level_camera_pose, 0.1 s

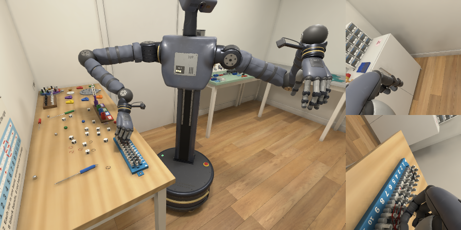R -228 488 647, -37 90 -23, 54 0 -84, 0, tips 17 41 106, 19 51 108, 7 44 68, -10 41 60, -21 40 54. L 448 210 547, 0 100 0, 25 0 97, 96, tips 15 12 123, 21 -106 124, 4 -106 125, -13 -107 122, -28 -104 102. Base. Camera 530, 1 47 89, 100 -3 0
R443622412463590477554500416000t500500500i500500500m500500500r500500500l500500500 L612553387500600500525500597096t500500500i500500500m500500500r500500500l500500500 B500500500

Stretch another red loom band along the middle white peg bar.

R442622411466592479554500416000t501505498i501495497m500500497r500501498l500501498 L612552387
